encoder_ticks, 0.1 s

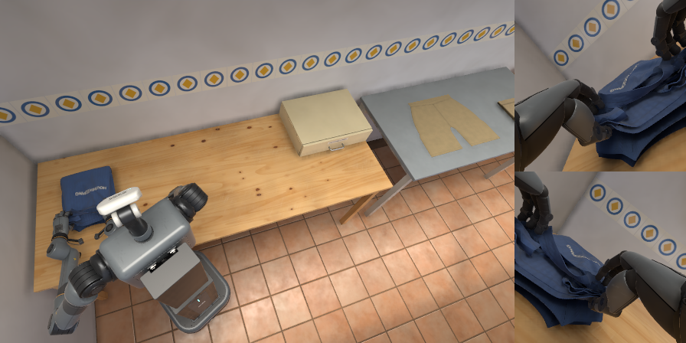R joints 32 9 -83 78 -35 -89 108, 511 77 880, 51 -11 -85, 82 -21 53, 37, tips 17 20 124, 26 74 124, 6 73 125, -15 70 121. L joints -3 44 -29 92 -18 0 57, 576 251 879, 49 -20 -85, -78 33 -53, 36, tips 17 -21 123, 26 -74 124, 6 -73 124, -15 -71 121. Torso joints 757. Base. Camera -385 -27 2379, 31 -39 -87, -68 -73 8
2415,2148,1103,2934,1653,1040,3281,37,17,20,124,26,74,124,6,73,125,-15,70,121,2015,2554,1719,3091,1844,2053,2696,36,17,-21,123,26,-74,124,6,-73,124,-15,-71,121,757,0,0,2048

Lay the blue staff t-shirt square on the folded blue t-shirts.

2416,2148,1103,2933,1653,1040,3281,34,17,21,124,26,72,125,6,72,124,-15,73,121,2016,2553,1719,3091,1844,2053,2696,34,17,-21,123,26,-72,125,6,-72,124,-15,-71,121,757,0,0,2048
